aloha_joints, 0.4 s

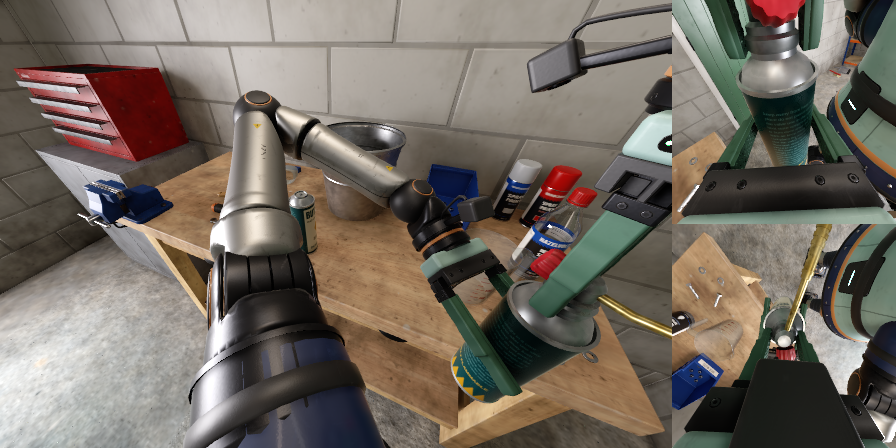R joints 151 -13 -107 67 -24 93 -25, 293 114 1198, 1 -3 -100, -99 -11 0, 36. L joints -17 111 13 138 3 34 -95, 294 89 1098, 4 -95 -32, -100 -4 -1, 65. Torso joints 330. Camera 72 80 1361, 28 72 -63, 93 -36 0
[-0.292, 1.933, 0.221, 2.403, 0.057, 0.600, -1.663, 0.82, 2.640, -0.231, -1.873, 1.173, -0.426, 1.618, -0.438, 0.45, 0.330]

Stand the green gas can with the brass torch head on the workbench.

[-0.277, 1.932, 0.212, 2.412, 0.055, 0.586, -1.655, 0.70, 2.649, -0.234, -1.880, 1.180, -0.422, 1.611, -0.405, 0.32, 0.330]
